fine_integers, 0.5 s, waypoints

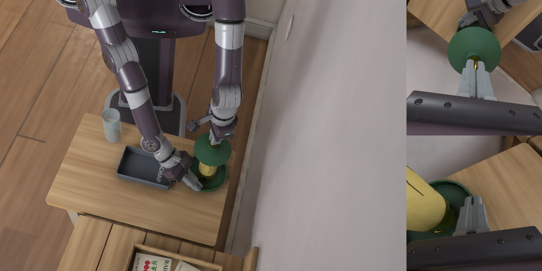R 518 233 29, 36 68 -63, 88 -47 0, 2. L 459 264 245, 0 0 -100, -94 -34 0, 5. Base. Camera 1085 134 1338, -50 7 -86, -4 99 11
51840,23289,2866,-21390,-12939,-10174,189,45918,26420,24451,-25681,18068,-78,515,0,0,0

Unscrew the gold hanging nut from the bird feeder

51861,23296,2847,-21400,-12942,-10155,0,45945,26425,24443,-31402,1418,-206,4315,15,2,-2
